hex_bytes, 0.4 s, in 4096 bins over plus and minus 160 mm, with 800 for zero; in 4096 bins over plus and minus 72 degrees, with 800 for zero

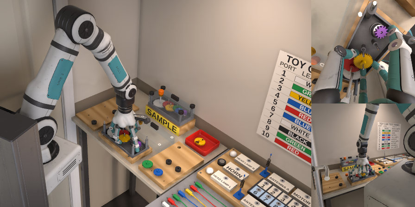R -61 1083 1270, 0 100 0, -94 0 -35, 44, tips 0 -30 146, 89 -29 145, 18 24 147, -17 24 147, -97 -32 142. Base. Camera 1928, 4 58 82, 100 -7 0

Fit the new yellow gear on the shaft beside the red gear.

800800800800800800AF38007CD8038127FF7FD81C8158047EA815803803803807800800800
